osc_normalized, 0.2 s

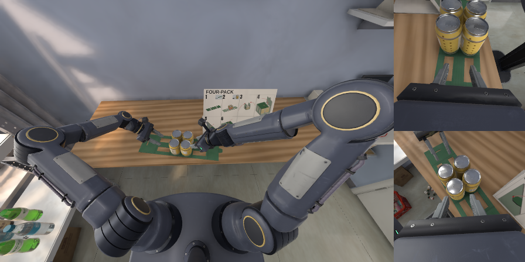R 406 7 146, 35 53 -78, 83 -56 -1, 48. L 478 222 59, -9 -70 -70, -99 12 0, 48. Base. Head 0 53. Camera 47 2 718, 60 0 -80, 0 -100 0

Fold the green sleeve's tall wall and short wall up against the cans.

[0.065, -0.084, -0.056, 0.024, -0.014, 0.202, 0.12, 0.000, 0.002, -0.001, 0.000, 0.000, 0.000, 0.12, 0.000, 0.000, 0.000, 0.000, 0.000]
